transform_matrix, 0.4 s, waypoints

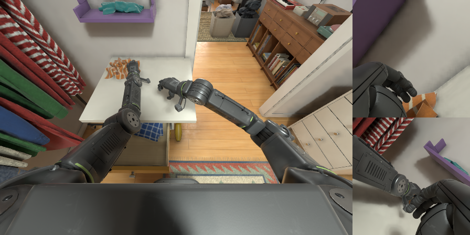R 511 54 931, 31 35 -88, 59 65 47, 40, tips 12 13 105, 17 65 105, 3 66 105, -11 66 102, -23 68 92. L 806 255 851, 73 14 -67, -66 -14 -74, 34, tips 13 -16 105, 17 -63 105, 3 -63 105, -11 -63 102, -24 -64 92. Base. Head 0 57. Camera 124 0 1329, 54 0 -84, 0 -100 0
right matrix: -0.743 0.593 0.310 0.511 0.669 0.655 0.351 0.054 0.005 0.468 -0.884 0.931; gripper: 0.040; thumb: 0.012 0.013 0.105; index: 0.017 0.065 0.105; middle: 0.003 0.066 0.105; ring: -0.011 0.066 0.102; little: -0.023 0.068 0.092
left matrix: 0.202 -0.656 0.728 0.806 -0.979 -0.142 0.144 0.255 0.009 -0.742 -0.671 0.851; gripper: 0.034; thumb: 0.013 -0.016 0.105; index: 0.017 -0.063 0.105; middle: 0.003 -0.063 0.105; ring: -0.011 -0.063 0.102; little: -0.024 -0.064 0.092
base: 0.000 0.000 0.000
head: 0.001 1.000

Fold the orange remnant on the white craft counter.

right matrix: -0.743 0.593 0.310 0.511 0.669 0.655 0.350 0.054 0.005 0.468 -0.884 0.931; thumb: 0.013 0.014 0.105; index: 0.017 0.066 0.105
left matrix: 0.237 -0.658 0.714 0.807 -0.971 -0.165 0.171 0.251 0.005 -0.734 -0.679 0.849; gripper: 0.035; thumb: 0.012 -0.015 0.104; ring: -0.011 -0.064 0.102
